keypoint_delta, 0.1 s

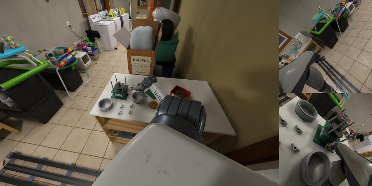R -12 594 566, 7 99 14, -89 0 45, 96, tips 15 -33 110, 21 123 113, 4 125 113, -13 125 110, -30 122 87. L -487 255 225, 0 100 0, 85 0 -52, 96, tips 15 12 123, 21 -106 124, 4 -106 125, -13 -107 122, -28 -104 102. Base. Head -58 46. Camera 660, 0 72 70, 100 0 0

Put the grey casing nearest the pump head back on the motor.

R499523500496500502504500498t500504503i500495504m500494504r500496504l501497504 L500500500 B500500500
